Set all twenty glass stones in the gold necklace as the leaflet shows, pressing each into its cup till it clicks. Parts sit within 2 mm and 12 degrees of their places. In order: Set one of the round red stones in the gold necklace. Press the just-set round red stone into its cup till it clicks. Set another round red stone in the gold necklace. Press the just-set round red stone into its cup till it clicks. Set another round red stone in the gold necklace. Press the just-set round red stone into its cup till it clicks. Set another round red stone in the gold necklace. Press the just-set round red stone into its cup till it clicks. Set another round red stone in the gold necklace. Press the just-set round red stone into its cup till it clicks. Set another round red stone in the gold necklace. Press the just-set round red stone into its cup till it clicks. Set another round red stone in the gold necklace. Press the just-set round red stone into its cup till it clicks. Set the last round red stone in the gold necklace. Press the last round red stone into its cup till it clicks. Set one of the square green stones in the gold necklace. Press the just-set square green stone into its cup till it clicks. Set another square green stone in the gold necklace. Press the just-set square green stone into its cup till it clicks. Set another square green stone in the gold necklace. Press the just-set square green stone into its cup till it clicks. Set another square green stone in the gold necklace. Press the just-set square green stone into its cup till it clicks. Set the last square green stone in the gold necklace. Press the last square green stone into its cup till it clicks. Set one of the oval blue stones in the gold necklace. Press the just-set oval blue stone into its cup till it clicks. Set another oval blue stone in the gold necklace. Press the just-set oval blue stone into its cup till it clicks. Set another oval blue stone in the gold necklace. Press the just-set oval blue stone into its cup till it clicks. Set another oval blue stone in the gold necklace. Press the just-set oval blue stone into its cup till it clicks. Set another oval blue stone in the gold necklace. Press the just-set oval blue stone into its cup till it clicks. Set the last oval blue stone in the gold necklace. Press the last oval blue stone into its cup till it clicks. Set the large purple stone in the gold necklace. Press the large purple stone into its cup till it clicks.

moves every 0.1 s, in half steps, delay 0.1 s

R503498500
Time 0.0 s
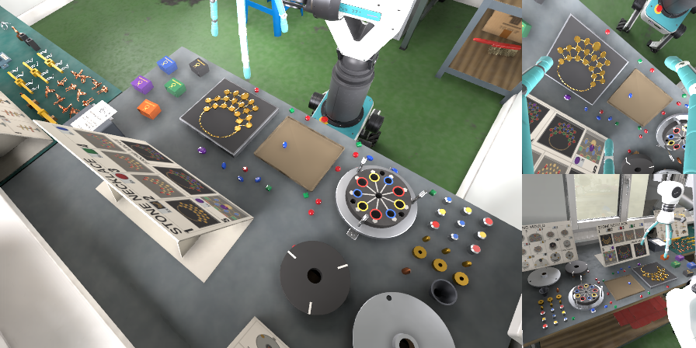C562 R485600390500600500586500449175t500404700i583548700m417548700e431569447

B500505500
B500518500
B500535500
B500548500
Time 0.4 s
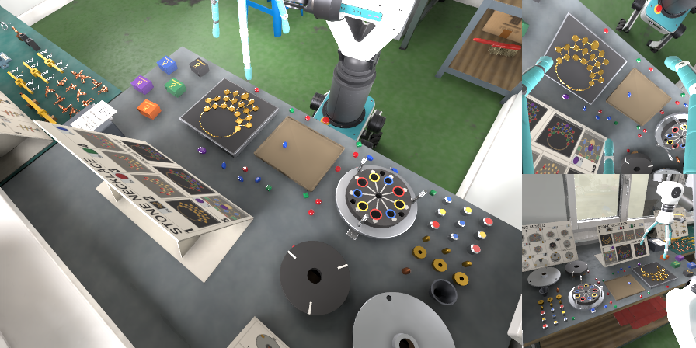C562 R487601389501600500586499449175t500404700i583548700m417548700e434569445

B500552500
B500545500
B500530500
B500512500
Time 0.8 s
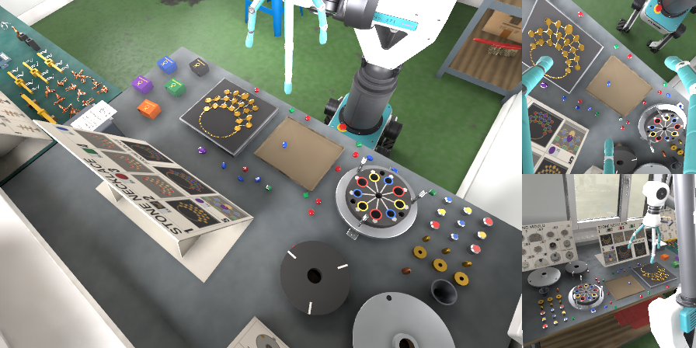C562 R508600376499600501586501449175t500404700i583548700m417548700e452568434

hold
hold
hold
hold
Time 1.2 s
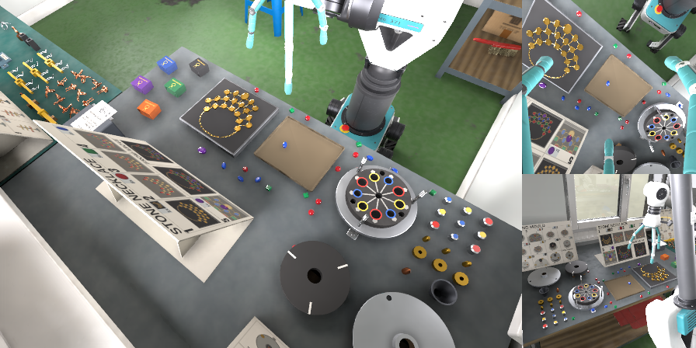C562 R506601377500600500586500449175t500404700i583548700m417548700e452569435

hold
hold
hold
hold
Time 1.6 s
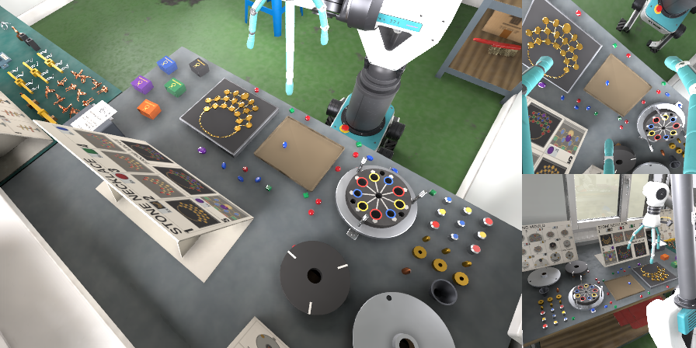C562 R507601377500600500586500449175t500404700i583548700m417548700e453569434

hold
R504496502
R505484504e500494507
R506466505498500501500e506474515
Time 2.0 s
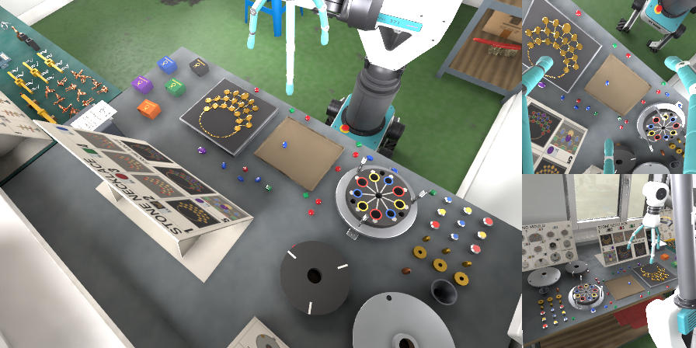C562 R507600377500600500586500449175t500404700i583548700m417548700e453569434

R508444507e513454520
R508428507497500502500e515444521
R505426504e516442518
R503428500e516442518
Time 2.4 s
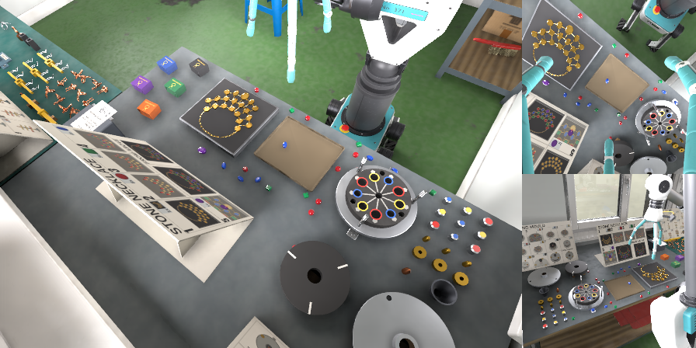C562 R507592378500600499586500449175t500404700i583548700m417548700e455562436

R503436500500500500500e515444516
R502440499e515446516
R500446497502500499500e514450515
R501458494e510458513
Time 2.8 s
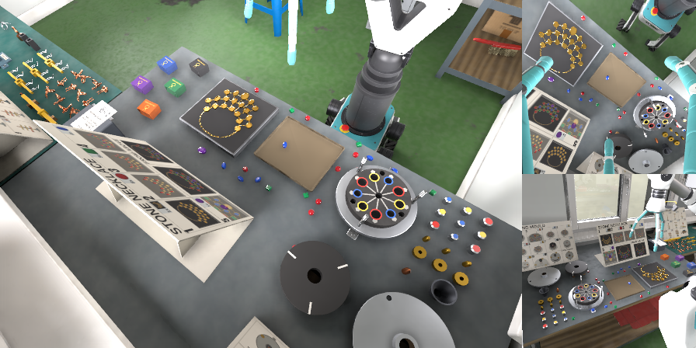C562 R507582378500600499586500449175t500404700i583548700m417548700e458552438

R500474493e506470511
Re502484509
R500496497
hold
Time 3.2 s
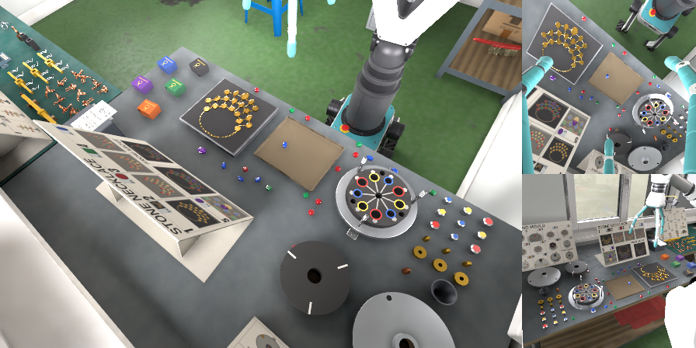C562 R507578377500600500586500449175t500404700i583548700m417548700e460546440

hold
R504496502500500500500
hold
Rt500502500i499499500m501499500
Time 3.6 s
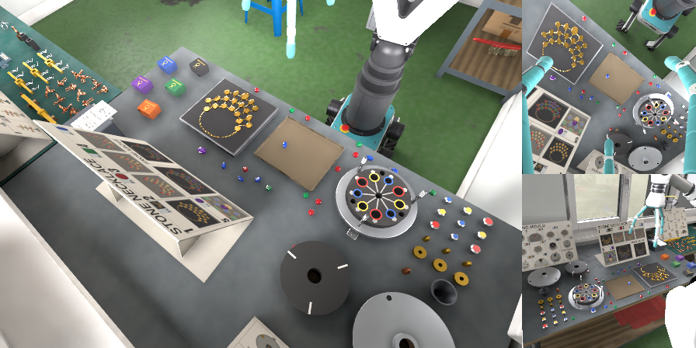C562 R507578377500600500586500449175t500404700i583548700m417548700e460546440

R502502499501492502500t500507500i494497500m506497500e497500510
R498508494501484502500t500512500i490494500m510494500e500494513
R494516489500474500500t500511500i490495500m510495500e500492517
R488526484500466500500t500511500i491495500m509495500e497498520
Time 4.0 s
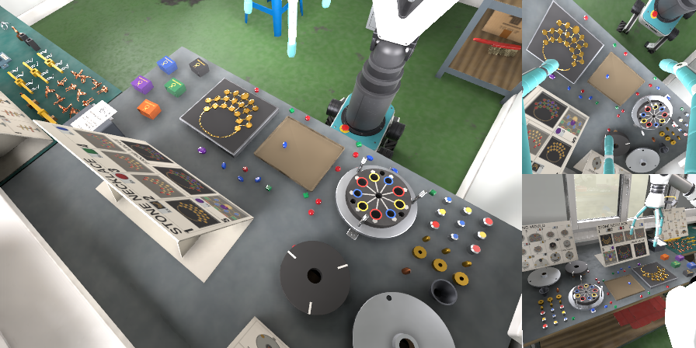C562 R506579376500600500588500453159t500414700i574543700m426543700e460545440

R484536479500460500500t500511500i491495500m509495500e497498520
R481542477500456500500t500511500i491494500m509494500e496502515
R479542476498454501500t500511500i491494500m509494500e498500514
R479544475498454501500t500511500i491494500m509494500e496502515
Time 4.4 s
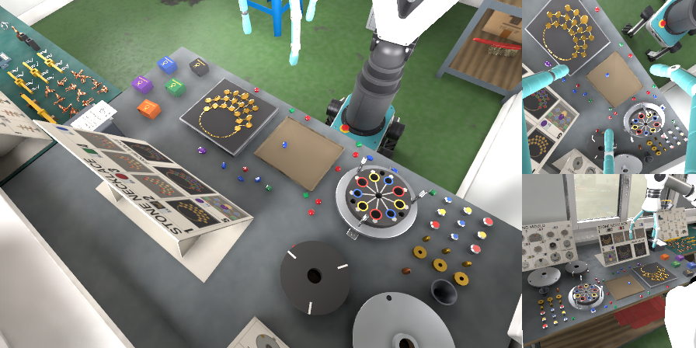C562 R504585373500600501596500473131t500429700i563536700m437536700e460544442

R478546474498454501500t500511500i490495500m510495500e495510506
R478546474500454500500t500511500i490495500m510495500e493516500
R480546473500454500500t500511500i490495500m510495500
R479546476500454500500t500511500i490494500m510494500
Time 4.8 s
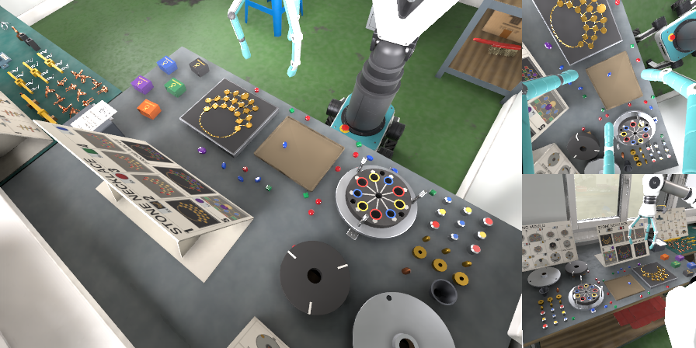C562 R500592369500600501600500498102t500444700i550529700m450529700e460545443

R481546474498454501500t500512500i490494500m510494500
R479546476498454501500t500512500i490494500m510494500
R479546476498454501500t500512500i490494500m510494500
R481546474500454500500t500512500i490494500m510494500
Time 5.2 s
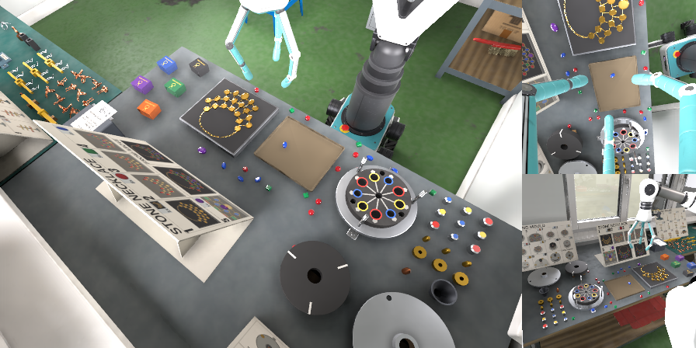C562 R496600365500600500597500523072t500460700i537522700m463522700e458549442

R481546474500454500500t500512500i489494500m511494500
R481546474500454500500t500506500i490494500m510494500
R479546476498454501500t500504500i495497500m505497500
R481548477498454501500t500504499i497498499m503498499
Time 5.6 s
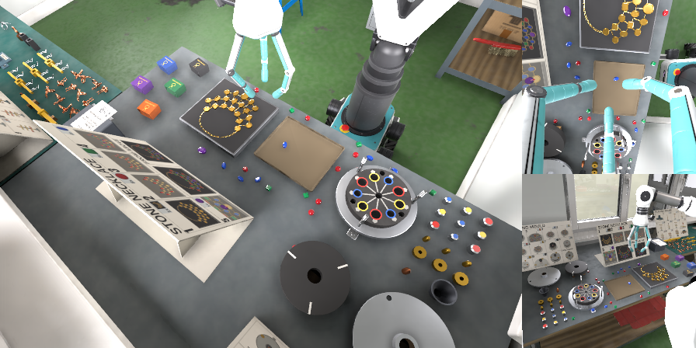C562 R493608360500600501589500546043t500472700i524514700m476514700e457553439

R481548477498454501500t500501500m501499500
R481548477500454500500i499500500
R482548476500454500500
R482548476500454500500
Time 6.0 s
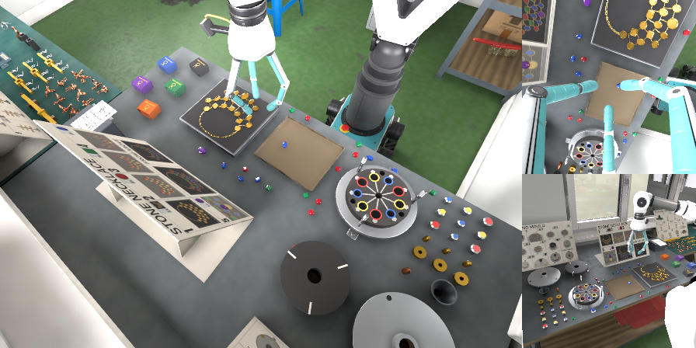C562 R489616357500600500574500567040t500474700i523513699m477513700e456558438

R482548476500454500500e497520490
R481548477498454501500e497520492
R482548479498454501500
R482550479498454501500
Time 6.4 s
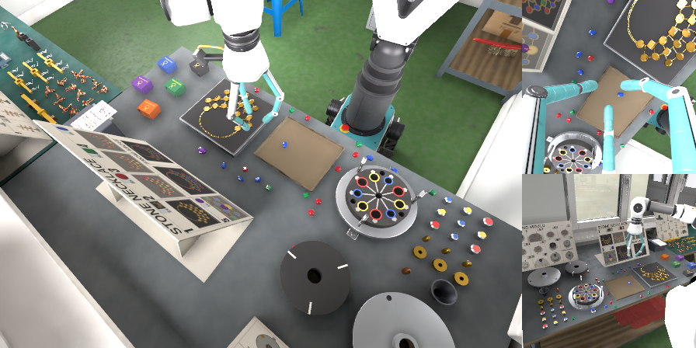C562 R486623353500600501555499583040t500474700i523513700m477513700e456561435

R482550479500454500500
R484550479500454500500
R484550479500454500500
R486550481500454500500
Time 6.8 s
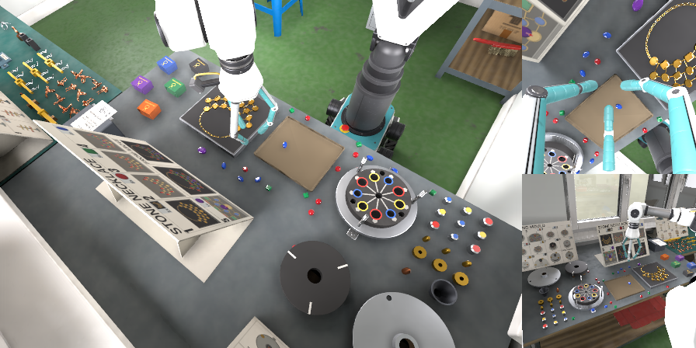C562 R483632349500600501533499594040t500474700i523513700m477513700e455565433

R486550481498454501500
R484552482498454501500
R487552482498454501500
R487552482500454500500
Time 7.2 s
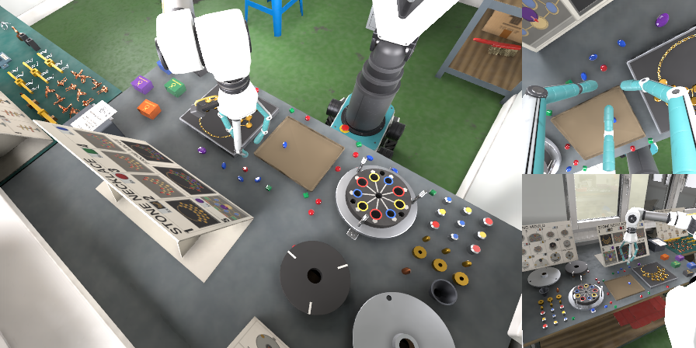C562 R480640346500600500508500600040t500474700i523513700m477513700e455569431

R488554484500454500500
R490554487500454500500
R492552489500454500500
R494550492498456501500
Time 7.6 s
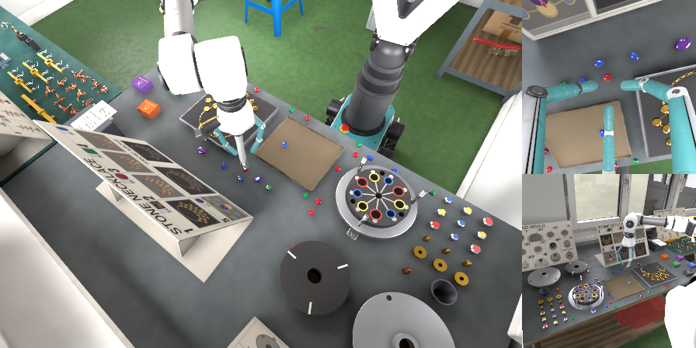C562 R478649344500600501483499599040t500474700i523513700m477513700e455573429

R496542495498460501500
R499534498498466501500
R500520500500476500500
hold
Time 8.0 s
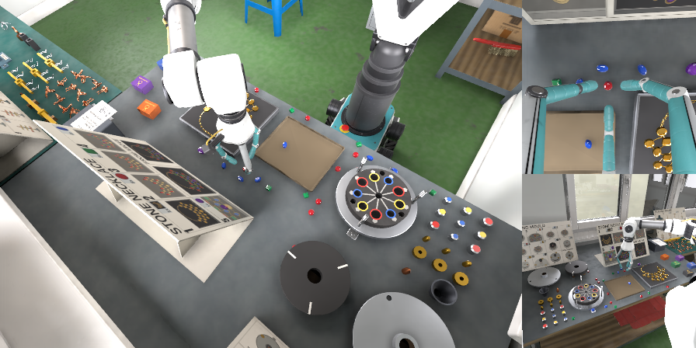C562 R477656343500600501463499593040t500474700i523513700m477513700e455577429

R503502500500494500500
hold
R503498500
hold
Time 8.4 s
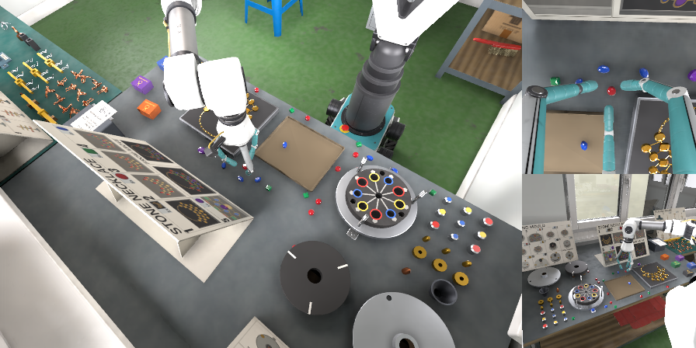C562 R477657343500600501459499591040t500474700i523513700m477513700e455578428

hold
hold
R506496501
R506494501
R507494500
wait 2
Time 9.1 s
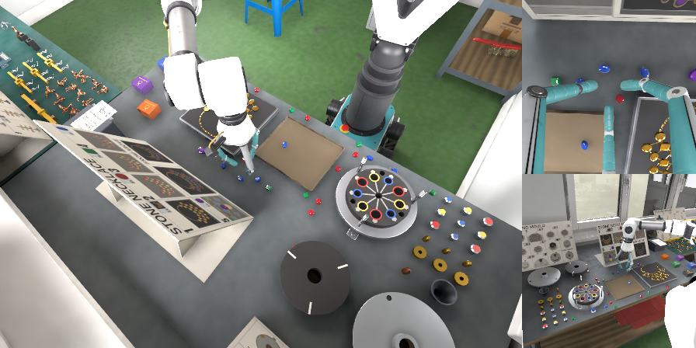C562 R477657342500600501459499591040t500474700i523513700m477513700e455578428

hold
R502496503500498500500
R500498507500492500500
R499498516500482500500
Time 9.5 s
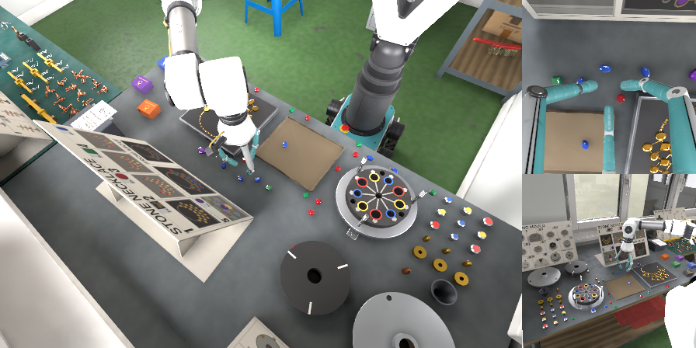C562 R477656342500600501458499591040t500474700i523513700m477513700e455578428

R497498527499472498500
R495498536499466498500
R495498536499466498500
R497500530500470500500
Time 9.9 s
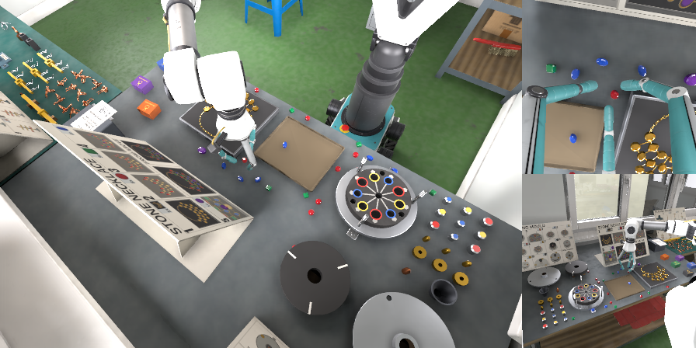C562 R476656346500600500446500584040t500474700i523513700m477513700e454578432

R500500520500478500500
hold
hold
R501498502
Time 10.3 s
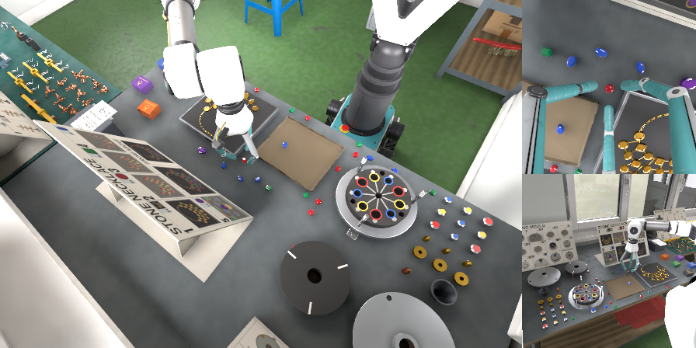C562 R476657349500600500436500577040t500474700i523513700m477513700e453579435

hold
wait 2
R503510500
R503520500
R503526500
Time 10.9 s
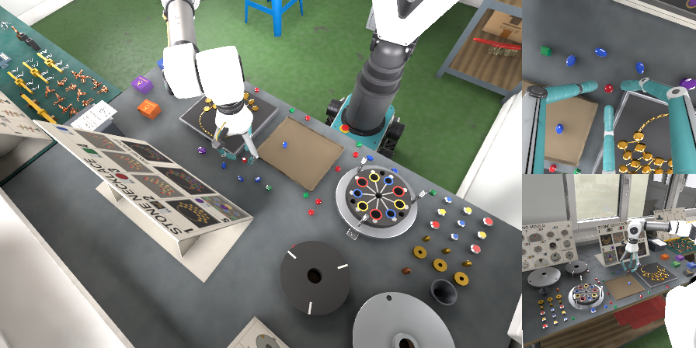C562 R476657349501600500436500577040t500474700i523513700m477513700e453579436

R502522499
R502516499498502501500
R503512500
hold
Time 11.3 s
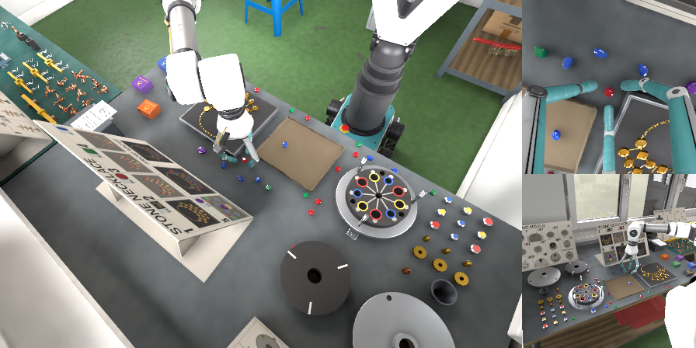C562 R476661349501600500436500577040t500474700i523513700m477513700e453580435

hold
hold
Rt500506500i496497500m504498500
R501500502
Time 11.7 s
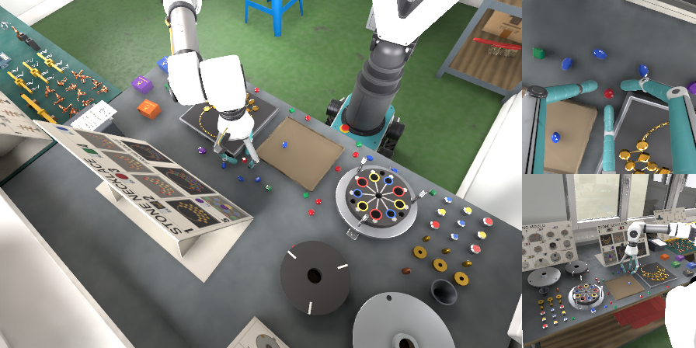C562 R476662349500600499437501578040t500474700i523513700m478513699e453581435

R503498500t500506500m505498500
Rt500506500i495497500m505497500
Rt500506500i495498500
Rt500506500i495498500m505497500
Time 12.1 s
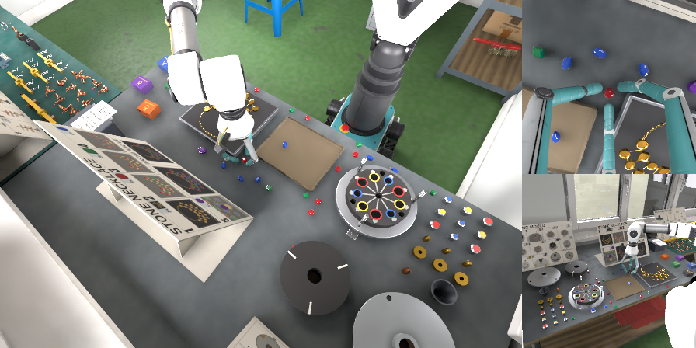C562 R476662349500600500437500578027t500483700i518510700m480512700e453581435

Rt500506500i495497500m505497500
Rt500506500i496497500m505497500
Rt500506500i496497500m506497500
R500498500t500506500i495497500m506497500
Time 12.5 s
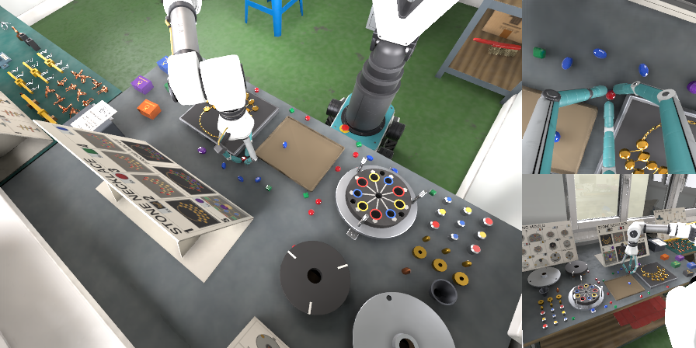C562 R476662349500600500437500578015t500491700i512507700m484509700e453581435

Rt500506500i495498500m506497499
Rt500501500i499500500m503498499
Rt500504498i495497498m508496497
Rt500506497i493496496m511494496
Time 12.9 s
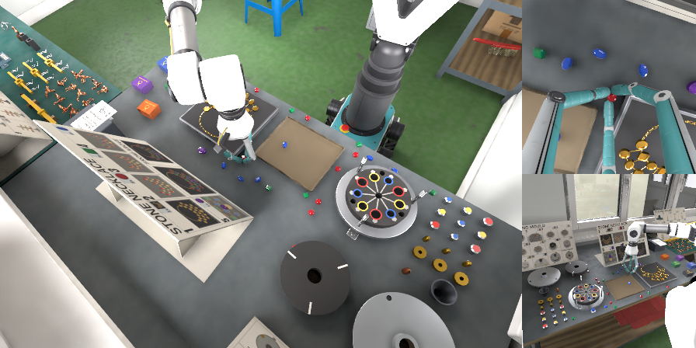C562 R476662349500600500437500578010t500495700i509505700m484509701e453581435

Rt500505498i494497497m509496497
hold
Rt500502499i496500499m507497498
R504494499
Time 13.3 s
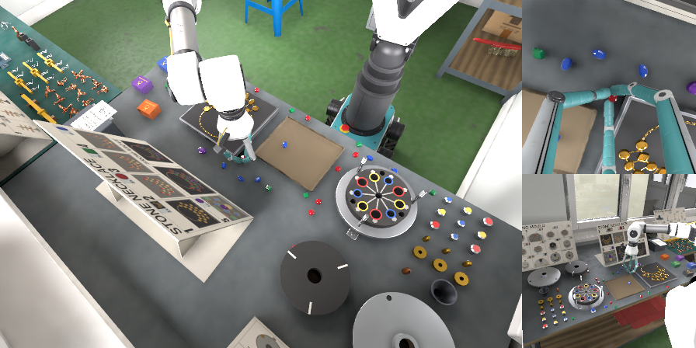C562 R476662349500600499437501578007t500497699i508504699m485508700e453581435

R505492496i495500499
R506486495
R505484496
R503486498
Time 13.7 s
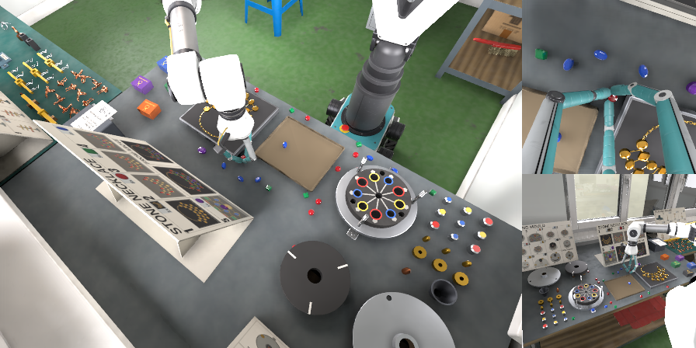C562 R476661349500600500437501578007t500497699i508504699m485509700e453581435

R503490500
hold
Rt500501500i495500499
hold
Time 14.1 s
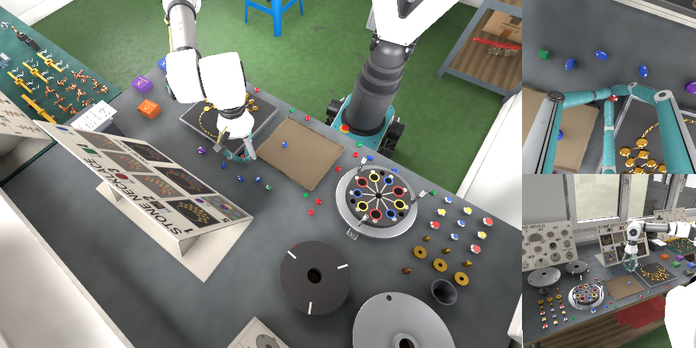C562 R476660349500600499437501578007t500497699i508504699m485508700e453580435

hold
R503504498
R505512494
R507514490
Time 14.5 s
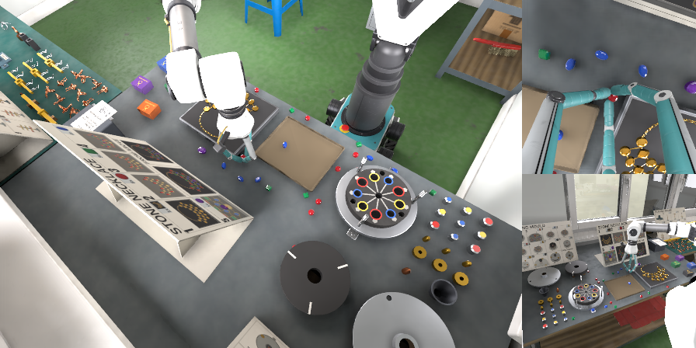C562 R476660348500600499437501578007t500496699i509505699m486508700e453580435

R507508490
R507502492
hold
Rm507498498
